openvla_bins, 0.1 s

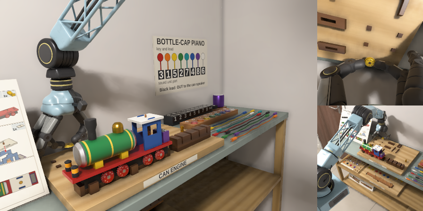R -283 122 667, 0 97 23, -61 18 -77, 23, tips 0 -25 158, 30 108 169, 0 21 160, -30 109 169. Camera 280, -6 -98 -19

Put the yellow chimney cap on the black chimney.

138 116 125 127 115 124 13 128 128 128 128 127 128 128 128 128 128 128 128
